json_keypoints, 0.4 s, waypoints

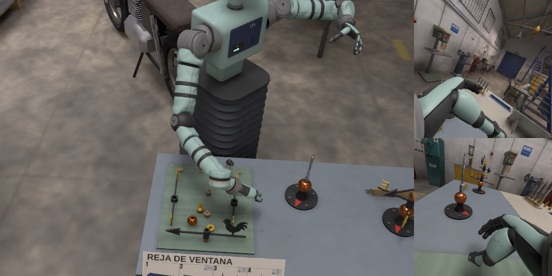R 483 -331 847, -18 45 -88, 93 37 0, 38, tips 13 14 105, 20 65 106, 5 65 105. L 452 118 1322, 13 -94 -31, -99 -13 -3, 81, tips 13 10 103, 18 -89 104, 3 -89 105. Base. Camera 1112 -1195 2124, -52 51 -68, 67 74 4
{"right": {"points": [503.9, -384.6, 952.4, 455.6, -341.4, 847.3, 509.6, -319.9, 847.4], "thumb": [12.8, 14.3, 104.7], "index": [19.8, 64.9, 105.8], "middle": [5.3, 65.0, 105.3]}, "left": {"points": [436.1, 231.5, 1358.6, 402.0, 111.9, 1320.5, 501.8, 124.9, 1323.2], "thumb": [12.7, 10.3, 103.3], "index": [17.8, -89.0, 104.3], "middle": [3.4, -89.5, 105.3]}, "base": [0.0, 0.0, 0.000]}

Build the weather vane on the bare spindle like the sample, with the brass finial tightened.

{"right": {"points": [472.2, -443.5, 933.8, 421.5, -400.3, 829.8, 475.0, -377.1, 829.7], "thumb": [12.9, 13.6, 104.6], "index": [19.9, 64.7, 105.8], "middle": [5.5, 65.3, 105.3]}, "left": {"points": [435.9, 230.7, 1358.8, 401.9, 111.0, 1320.6, 501.6, 124.1, 1323.4]}, "base": [0.1, 0.0, 0.000]}
